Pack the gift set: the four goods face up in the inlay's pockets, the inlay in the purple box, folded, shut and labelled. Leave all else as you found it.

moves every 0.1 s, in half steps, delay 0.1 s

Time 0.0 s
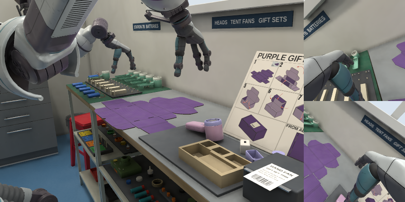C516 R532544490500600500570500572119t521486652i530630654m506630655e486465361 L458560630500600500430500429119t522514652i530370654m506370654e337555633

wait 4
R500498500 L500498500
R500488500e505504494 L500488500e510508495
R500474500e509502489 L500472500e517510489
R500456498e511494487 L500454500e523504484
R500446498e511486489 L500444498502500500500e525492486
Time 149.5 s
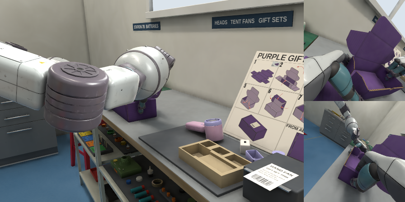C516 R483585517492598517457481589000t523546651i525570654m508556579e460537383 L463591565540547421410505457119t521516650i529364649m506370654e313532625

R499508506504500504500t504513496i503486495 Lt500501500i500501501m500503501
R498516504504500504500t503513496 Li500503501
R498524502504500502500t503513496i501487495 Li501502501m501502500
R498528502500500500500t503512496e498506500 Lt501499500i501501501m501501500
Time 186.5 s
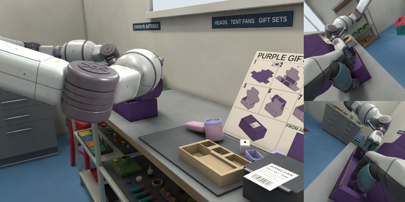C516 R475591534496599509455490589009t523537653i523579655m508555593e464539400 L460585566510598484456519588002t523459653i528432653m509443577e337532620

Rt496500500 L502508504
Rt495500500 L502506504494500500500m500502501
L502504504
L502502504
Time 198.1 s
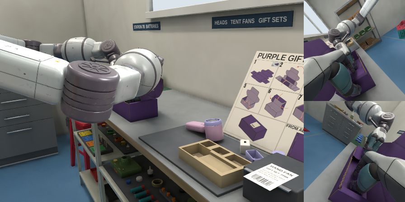C516 R475591534496600509454490588008t521538653i523579655m508555593e464538399 L461580561510598481455521587029t521479653i523414655m509446593e338530620

Rt500495502 L502514502517500511500t501482497i502512496m500500496e520472500
L502514502517500509500t502470494i503521493
L500512502517500509500t503471493i504523492m500500496
L500512500515500507500t502471492i503519494m500500496
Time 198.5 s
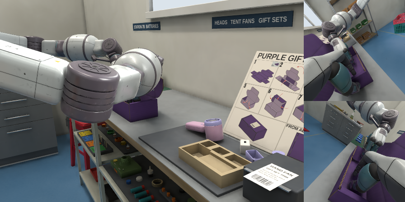C516 R475591534496600509454490588009t521538654i523579655m508555593e464538399 L461583562504600493454508589010t522468652i525430651m509446590e342525620

L504510498513500507500t503473492i502511497m500500496
Rt500497500 L504510496513500507500t503475492m500500496
L504512496513500507500t503474492i501509498m500500496
L504514496510500505500t503479494i501507498m500500496
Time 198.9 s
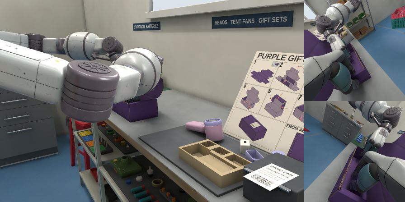C516 R475591534496600509454490588009t521537654i523579655m508555593e464538400 L460583564499600503454497589000t522461651i526437649m509445585e345521620

Lt502483495i500503499m500500496
Lt502488497i500498501m500500496
Lt502494499i499493503m500499497
Lt501497500i498491503m500499498
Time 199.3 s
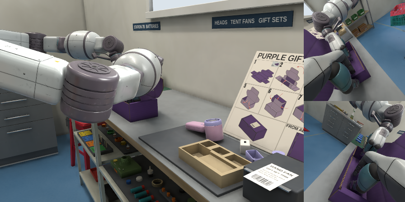C516 R475591534496600509454490588009t521538653i523579655m508555593e464538399 L460584564497600507453493588000t522460651i526435651m509445580e347520619

Lt501498500
L502506498t502488497i501507497m500500502
L500506502498500500500t503477492i504520492m500500502
L499504506496500500500t503475491i504522491m500500501
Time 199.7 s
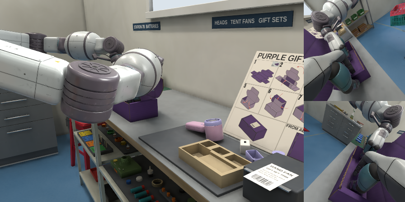C516 R475591534496600509454490588008t521538653i523579655m508555593e464538399 L460585564497600507454493588004t523461652i525431652m509445580e347520619

L498504504494502499500t503474491i503517493m500500499
L496500504487502493500i503517493
L495500506479500488500i503518493
L495500510473500486500t503476491i503521491m500500499
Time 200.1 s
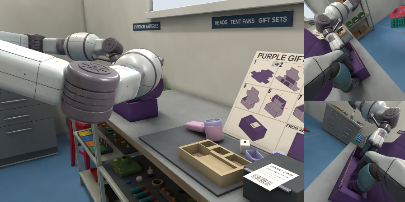C516 R475591534496599509454490588008t522538653i523579655m508555593e464538399 L460585565500600501454499589000t524456651i528433652m509445579e345522620

L495500510471500486500t502476491i501523490e460532505
L499500508479500490500i504524489
hold
hold
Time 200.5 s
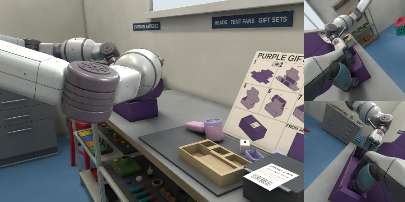C516 R475591534496600509454490588008t522538653i523579655m508555593e464538399 L459584565508599485454517587000t523454651i525431654m509445579e337528621

Li504526488
Rt500495501
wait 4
Rt499494501 L502508500496500498500t504480493i503522490
L504516500492500495500t503484495i502519493
L504522498t503486496i501516494
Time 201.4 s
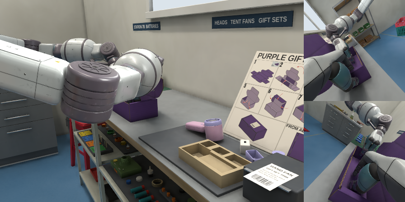C516 R475591534496599509454490588009t521538653i523579655m508555593e464538399 L459585565510598482454520587000t524455651i527432654m509445579e336529621

L504528496t502488497i500514495
L506534496500502502500t503490497i502512495
Rt501496501 L506538496502502504500t499490497i502513495
L506544496i502511496m500500501
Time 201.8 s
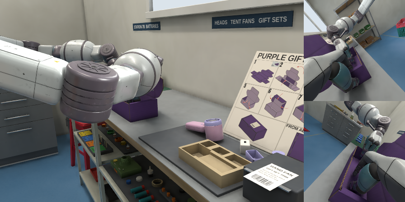C516 R475591534496599509454490588009t520537653i523579655m508555593e464539399 L459585565511598482455521587000t524457652i525433653m509444577e336531621

Rt502496501 L506548496502500504500t499489497
Lt500489497i502509497
L504544498
Rt503496501
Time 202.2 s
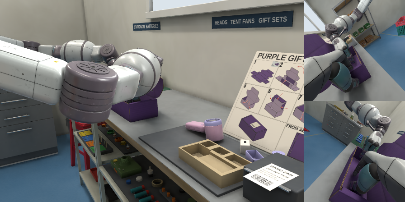C516 R475591534496599509454490588009t520537653i523579655m508555593e464539399 L460586565511598484455519587000t523458652i525434653m509443576e337531620

Li501508497
Lt500489497
Rt504496501 Lt499491498i500506498
Lt499493498i500504498
Rt504496502 Lt499494499i500503499
Rt504496502 Lt499495499i500502500
Li500501500
Rt504496501 Lt499495499
Rt505496501
hold
Rt505495501 Lt499495499i500500499
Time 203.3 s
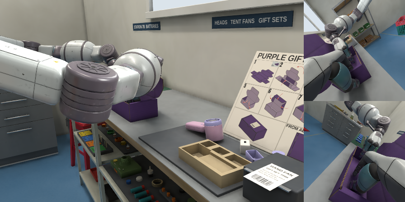C516 R475591534496599509454490588008t521538653i523579655m508555593e464539399 L460587564511598484455519587002t523461653i525434653m509444575e337531620

Lt499496499i500500499m500500503
Lt500499500i500500501m500500502
Lt500501500i500500501m500500501
hold
Li500499500
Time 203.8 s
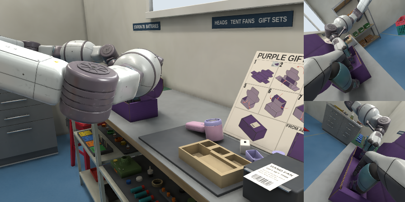C516 R475591534496599509454490588008t521538653i523579655m508555593e464539399 L460587564511598484455519587004t523462653i525433654m509443574e337531620

Lt500500499i500498500
Lt500502500i499495500m500500504
Lt500505499i499489500m500501506
Rt505495502 Lt499510500i498485501m500500512
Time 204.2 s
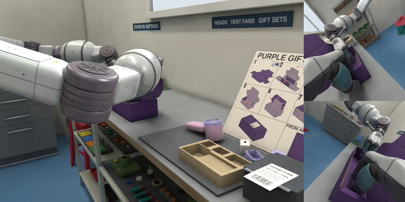C516 R475591534496599509454490588008t521538653i523579655m508555593e464539399 L460587564511598484455519587007t522465653i525431654m509444573e337531620

Lt499510500i498484501m499501521
Lt499506501m499500523
Lt500501500
Lt500498500m499498517
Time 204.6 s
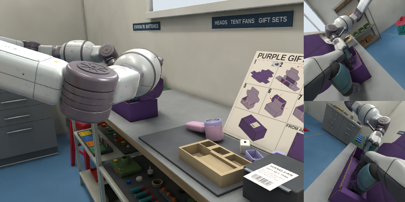C516 R475591534496599509454490588009t521537654i523579655m508555593e464539400 L460586565512598484455520587024t521475653i523413655m509447583e336531621

Li500499500m499497517
Rt506496500 Lm500496518
Lm500496519
L502546498m500495520
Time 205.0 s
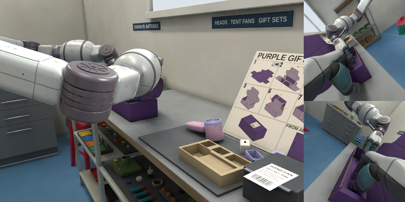C516 R475591534496599509454490588009t521538654i523579655m508555593e464539399 L460586565512598484455520587023t522473653i523412655m508446585e336531621

L502540498499502508500m499494521
L502530498m498493522
L502524498501502508500m498493522e510496499
Rt504497501 L504516496m498493520
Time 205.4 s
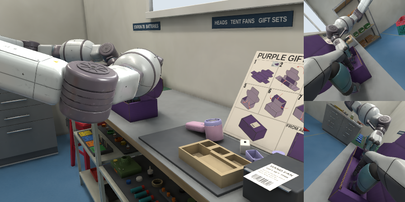C516 R475591534496599509454490588010t523536653i523579655m508555593e464539400 L459584566512598484455520587023t522472653i523412655m509446593e336530621

Rt503498501 L505510494501502508500m499493517
Rt502499501 L505504492501502508500m499493516
Rt501499501 L505498492503502508500m499493514
Rt500498501 L504494496505500508500m499495508
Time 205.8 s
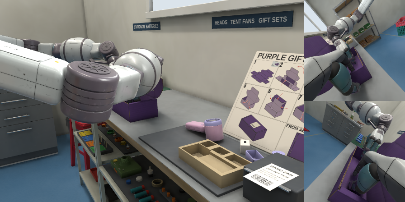C516 R475591534496600509454490588010t525537653i523579655m508555593e464539399 L459583566510598484455519587025t522472653i523412655m508443604e336528621

Rt499497501 L504488500m500503492
Rt498496501 Lm501505486
Rt497496501 Lm501505487
Rt497496501 Lm501503492
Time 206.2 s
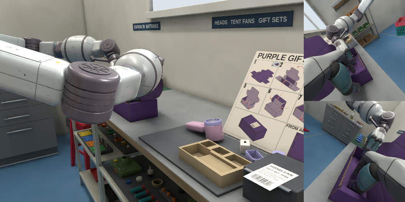C516 R475591534495599509454490588008t525538653i523579655m508555593e464539399 L460581565507599486454516587025t522472653i523412655m507442605e338527621

Rt496497501
Rt496497501 Lm500501497
Lm500501497
Rt495497500 L500504502m500501497
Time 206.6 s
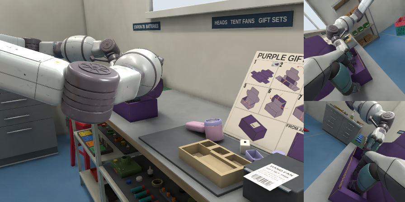C516 R475591534495600509454490588009t524538654i523579655m508555593e464539399 L459581565507599486454516587023t521472653i523412655m508445596e338527621

Lm500500497
Rt495497500
Rt494497500 L502504502m500500499
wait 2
Rt494497501
hold
Rt493498501
hold
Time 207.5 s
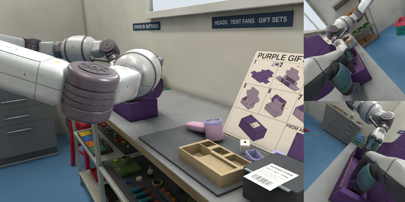C516 R475591534495600509455490589009t523538654i523579655m508555593e464539399 L459581565507599486454516587023t521472653i523412655m508446593e338527621

hold
Rt493497500
hold
R504496502t492497499 L502486502498502498500
R504456500e506478496 L502456502494502497500e494484504
R504414498t497499500e511460491 L493432511492500497500
R501390492t504502500e513450491 L472426524
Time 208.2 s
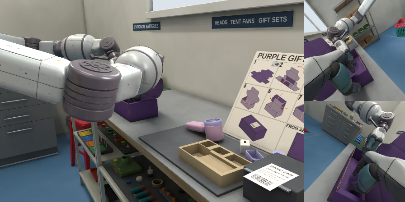C516 R476583534495599509454490588011t515535653i523579655m508555593e465535398 L460574566509598483455519587023t521472653i523412655m508446593e336524622

R504402474t506502500e508460479 L464446527498500498500
R514422447t505502500e502464456 L479472518
R519454440
R515480463
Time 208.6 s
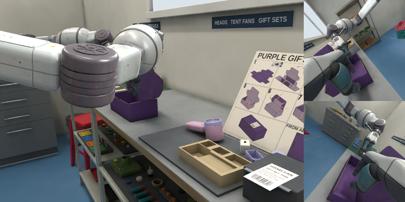C516 R478567525496599510454490588009t521538653i523579655m508555593e466527391 L455567570510598482455521587023t521472653i523412655m508446593e331521624

hold
hold
hold
hold
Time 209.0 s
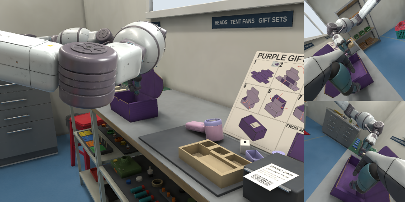C516 R478566524495599510454489588009t521538653i523579655m508555593e466527390 L455567570510598482455520587023t521472653i523412655m508446593e332521624

hold
L500500498
L500498498
hold
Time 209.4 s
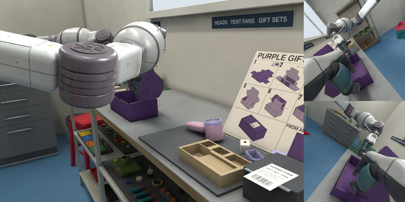C516 R478566524495599509454489588009t521538653i523579655m508555593e466527390 L455567569510598482455520587023t521472653i523412655m508446593e332521624

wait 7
L498500500
hold
hold
hold
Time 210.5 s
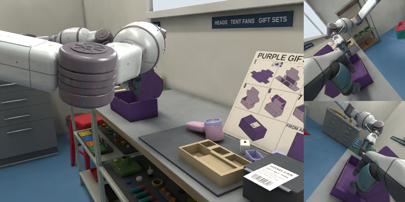C516 R478566524495599509454489588009t521538653i523579655m508555593e466527390 L455567569510598482455520587023t521472653i523412655m508446593e331521624

hold
Lt500504501i500494501m500500505
Lt500517502i500480502m499498523
Lt500531501i503469501m498473550
Lt500534499i505467498m496434555
Lt500526496i504481497m498436537
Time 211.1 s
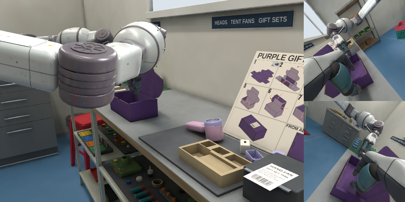C516 R478566524495599509454489588009t521538653i523579655m508555593e466527390 L455567569510598482455520587049t521488655i523393657m507443618e331521624

Lt500514497i505489497m500455512
Lm501477500
hold
hold
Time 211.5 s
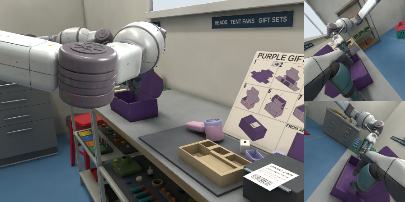C516 R478566524495599509454489588009t521538653i523579655m508555593e466527390 L455567569510598482455520587119t521514652i530371653m506374655e331521624

Rt500494501i500507502m500500504
Rt500479503i501521503m499502523
Rt500464502i501537501m498527550
Rt501460499i503535499m496566555
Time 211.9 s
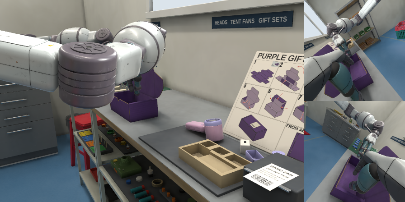C516 R478566524495599509454489588027t521526656i524592657m508554607e466527390 L455567569510598482455520587119t521514652i530371653m506370654e331521624

Rt501468496i506531496m499565537
Rt500481496m500545512
Rm501522500
Rt500496499
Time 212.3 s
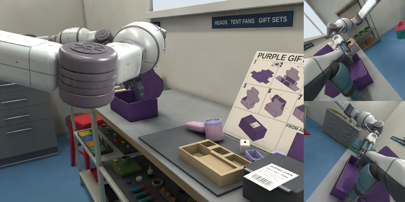C516 R478566524495599509454489588116t521489653i529629654m506621655e466527390 L455567569510598482455520587119t521514652i530371653m506370654e331521624

hold
R501500494500502500500t500501501i500498501m500497500 L500500502498498500500t500498500i500506501m500502500
R515502461500516500500t500505501i500495501m500492500 L495496508495486506500t500495501i500510501m500505500
R530504423498530502500t500509501i500492501m500489500 L489492517493472513500t500492501i500512501m500509500
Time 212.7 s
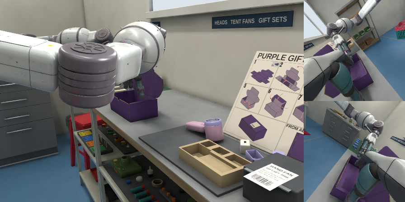C516 R478566524495599509455489588119t521486652i530629654m506629654e466527390 L455567569510598482455521587119t521513652i530372654m506370654e331521624

R538506399498540502500t500511501i500490500m500489500e469482388 L486488519491466515500t500490501i500511500m500511500
R538504397500540502500t500512501i500490500m500489500e465476389 L486486519491464515500t500489500i500510500m500511500
R538506399498542500500i500490499m500489500 L486488521491464515500t500489500i500511500m500511500
R538508403498542502500t500504499i500490500m500489500 L484490523489464515500t500489500i500511500m500511500
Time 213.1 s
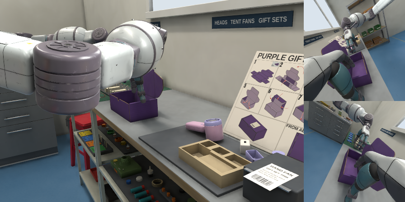C516 R485567506496599510477490597098t521498654i529617655m506615654e460524371 L453564573505597478436520574097t522502653i530387654m506382654e325519626

R541506408498540502500t500501498i500489500m500489500 L486490523489466513500t500489500i500511500m500511500
R543504414498540502500t500504499i500489500m500489500 L486490523491466513500t500489500i500511500m500511500e464480507
R546504426498540500500t500508500i500489500m500489500 L486488519491466515500t500489500i500511500m500511500e466476507
R549502438498542500500t500510500i500489500m500489500 L486488521489464515500t500489500i500511500m500511500e466474507
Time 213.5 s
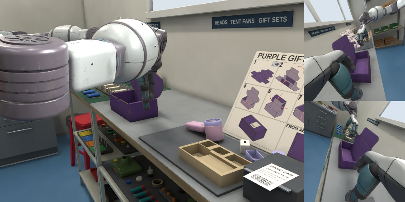C516 R494569486498600509509491599076t522505653i529602654m506600654e449519350 L449562578501596471416516552067t522487653i530402654m506397654e316515628

R552502448498540502500t500511500i500489500m500490500 L486492521489464515500t500490500i500511500m500511500
R552498453498540502500t500511500i500495500m500495500 L490490525489464513500t500490500i500506500m500512500
R555498457498540500500t500511500i500495500m499496500 L494488523489466511500t500491500i500504500m500511500
R555500457496542500500t500511500i500496500 L496490520487468509500t500491500i500503500m500505500
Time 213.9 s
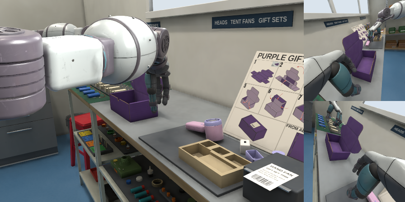C516 R503569476498600509533492594054t522516653i529591655m506589654e446517344 L447560581499594465406511531045t522477653i530413654m506409654e312512629

R554500455496542500500t500501500i500497500e491484485 L500490518485468509500t500497500i500503500m500504500
R554500455498542500500t501511498i500490498m500496499 L504492520483466507500t500497500
R555500457498540500500t500501500i501500500m501500500 L508490519482468505500t500499500m500501500
R553502457498540500500t500502500i501500500 L510492519482468501500t500492498i500505499m500503499
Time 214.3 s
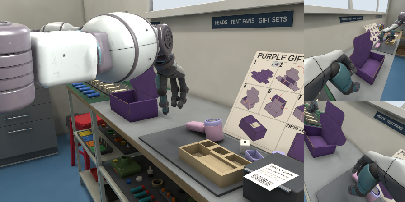C516 R515569466500600507562494578038t522527653i529584654m505586654e443514341 L447557585503589454400506505033t522469653i530417654m506417654e306510629

R555500457498540500500t499500501i500504501m500502501 L516490519480468500500t500498500i500501500m499500500
R554500455496542500500 L518492519480468500500t500496500i500502500m500501500
R554500455496542500500 L521492516478470498500t500502501i500497501m500499501e490496501
R554500455496542500500i500501500 L525492516477470494500m500499500
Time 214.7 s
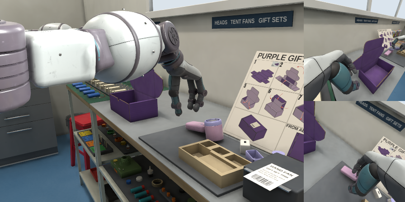C516 R526569457500600505581497558039t521528654i530587654m506588655e443514340 L451555589513582444402504483027t522465653i530419654m506418654e303510630

R553500457498540500500e507496507 L529492516477468492500
R555500457498540500500e507494507 L531492513477468492500
R554500455496540500500 L531494513477468492500
R554500455496542500500 L531496515477468492500
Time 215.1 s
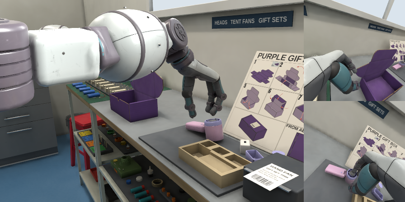C516 R535569449501600505593498536039t521528654i530588654m506588655e444514341 L456553591528572437407504464030t522467653i530417655m506417654e302510630

R555500457496542500500 L531494515475468492500
R555500459498540502500 L529494512477472492500
R555500457498540502500 L519496506486482495500
R553500457496540500500
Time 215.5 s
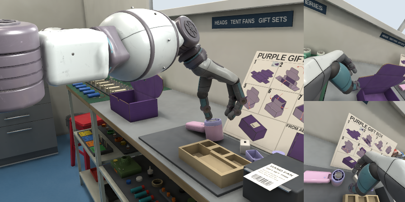C516 R547569439500600503600500505039t521528654i530588654m506588655e447515346 L464551593546558433418500443030t522467653i530417655m506417654e303511629

R553502457496542500500e523500532
R551506460496540500500
R538534471496528500500
R523562482496516500500
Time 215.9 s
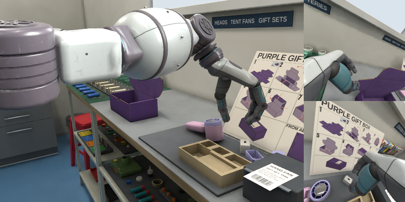C516 R557569431500600502598501480039t521528654i530588654m506588655e450515350 L464551594547558433418500442030t522467653i530417655m506417654e303511629

R509556493498506500500 L500500500
R504524498
hold
hold
